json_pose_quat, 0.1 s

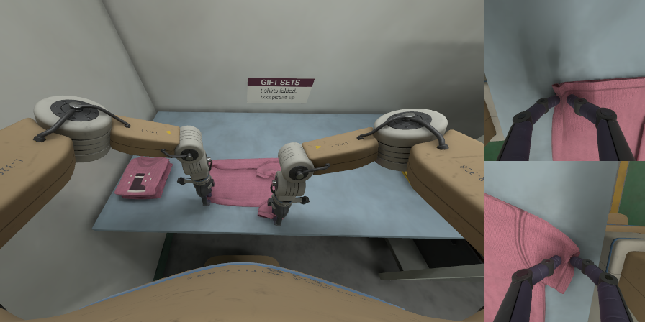R 307 -123 17, 1 0 -100, -100 0 -1, 13, tips 0 -13 146, 0 17 146. L 376 133 17, 1 0 -100, 100 -1 1, 10, tips 0 12 146, 0 -15 146. Base. Head 0 52. Camera 94 0 621, 61 0 -79, 0 -100 0
{"right": {"position": [0.307, -0.123, 0.017], "rotation": [0.002, -0.705, 0.709, -0.004], "gripper": 0.013, "thumb": [0.000, -0.013, 0.146], "index": [0.000, 0.017, 0.146]}, "left": {"position": [0.376, 0.133, 0.017], "rotation": [0.002, 0.710, 0.705, 0.001], "gripper": 0.010, "thumb": [0.000, 0.012, 0.146], "index": [0.000, -0.015, 0.146]}, "base": [0.000, 0.000, 0.000], "head": [0.002, 0.908]}

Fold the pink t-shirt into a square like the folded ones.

{"right": {"position": [0.308, -0.124, 0.016], "gripper": 0.005, "thumb": [0.000, -0.008, 0.146], "index": [0.000, 0.013, 0.147]}, "left": {"position": [0.377, 0.133, 0.017], "gripper": 0.002, "thumb": [0.000, 0.008, 0.146], "index": [0.000, -0.011, 0.146]}}
